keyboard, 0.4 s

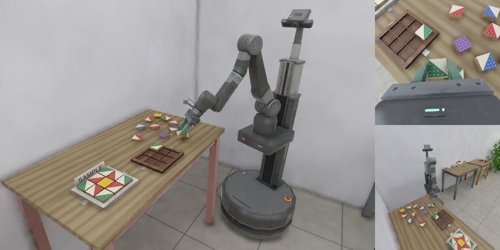R -29 589 1158, -61 77 -15, -23 1 97, 49. Base. Camera 666, 0 43 90, 100 -1 0

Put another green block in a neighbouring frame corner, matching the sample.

> a14 r1 s47 k3 q16 j2 x10
